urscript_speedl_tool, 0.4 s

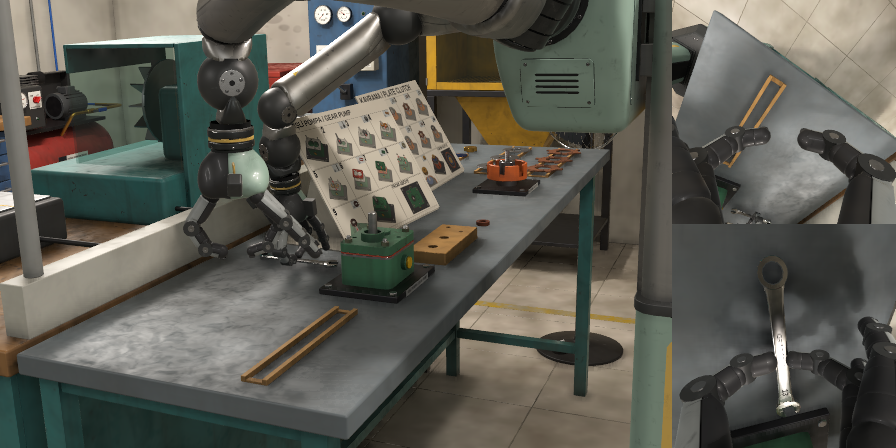R -95 497 1654, 8 98 15, 46 -17 87, 7, tips 0 -15 129, 23 78 145, 0 9 131, -23 78 145. L -143 332 1125, -1 100 0, -100 -1 -6, 24, tips 0 22 129, 23 -102 129, 0 -20 130, -23 -101 131. Base. Camera 511, -1 25 97, 100 4 0

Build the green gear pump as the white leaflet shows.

speedl(in_tool([0.000, -0.005, 0.019, 0.00, 0.00, 0.00]), a=5) # right
rq_move(255) # right
set_thumb([0.000, -0.002, 0.002]) # right
set_index([0.000, 0.003, -0.003]) # right
set_middle([0.000, 0.002, 0.002]) # right
set_ring([0.000, 0.000, 0.000]) # right
speedl(in_tool([0.000, 0.000, 0.000, 0.00, 0.00, 0.00]), a=5) # left
rq_move(206) # left
set_thumb([0.000, 0.000, 0.000]) # left
set_index([0.000, 0.000, 0.000]) # left
set_middle([0.000, 0.000, 0.000]) # left
set_ring([0.000, 0.000, 0.000]) # left
set_base([0.000, 0.000, 0.000])
